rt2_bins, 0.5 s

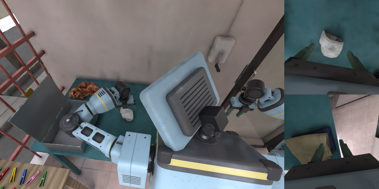R 428 -263 903, 0 0 -100, 2 -100 0, 49. L 438 377 791, 2 -4 -100, 31 -95 4, 106. Base. Camera -107 202 1569, 67 8 -74, 14 -99 2

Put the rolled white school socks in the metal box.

0 128 128 128 128 128 128 141 130 127 102 134 130 131 10 128 128 128
